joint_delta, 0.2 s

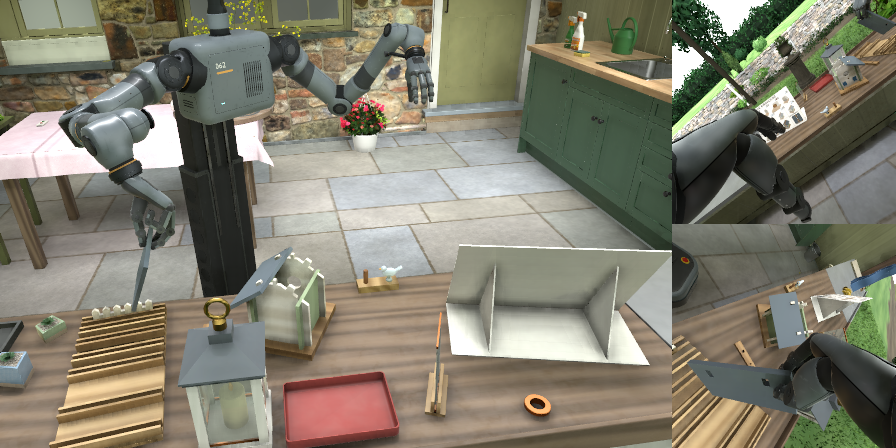R joints 14 74 1 87 83 -81 -67, 536 -570 1119, 12 -41 -91, 47 82 -31, 3, tips 16 36 123, 24 55 125, 6 55 125, -14 43 57. L joints 12 41 32 116 77 -98 -26, 504 400 1205, 17 -13 -98, -74 63 -22, 96, tips 17 13 122, 29 -106 123, 6 -107 125, -18 -107 121. Torso joints 796. Base. Camera 1466 -963 1640, -62 63 -47, 72 69 -3

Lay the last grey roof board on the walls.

R597473393499455479422497t505531485i498479490m500485492r500500500 L500500501500501499500500t500500500 B500500500
